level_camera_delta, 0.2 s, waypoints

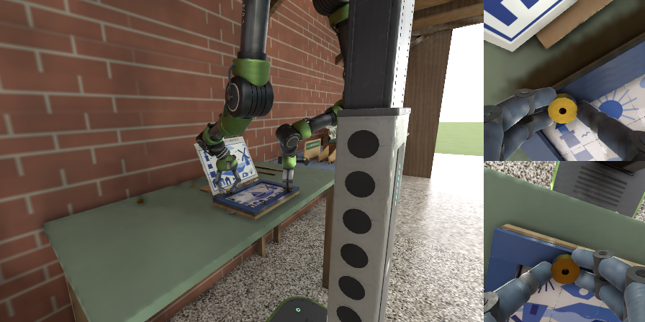R 191 308 893, -1 100 -1, -31 -1 -95, 17, tips 0 -18 145, 12 15 145, -12 16 146. L -71 309 884, -1 100 1, 98 1 20, 17, tips 0 18 145, 12 -16 145, -12 -16 145. Base. Camera 358, -1 21 98, 100 3 0

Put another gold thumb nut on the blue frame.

R501500500501567498485t500508498i500494498m500494498 L500500499499567499485t500491497i500508497m500504499 B500500500
